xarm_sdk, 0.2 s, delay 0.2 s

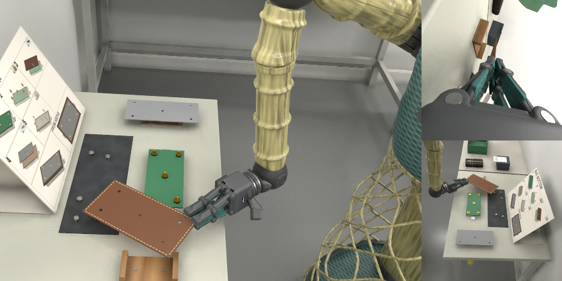R 755 -81 66, 98 21 -7, 7 2 100, 3. Base. Camera 1141 586 918, -40 -66 -63, -89 45 9
arm.set_servo_cartesian([755.1, -81.3, 66.4, 94.1, 0.5, 101.9])
arm.set_gripper_position(20)
base.move(0.0, 0.0, 0.0)

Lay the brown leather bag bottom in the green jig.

arm.set_servo_cartesian([750.1, -99.7, 65.8, 93.9, 1.2, 84.6])
arm.set_gripper_position(0)
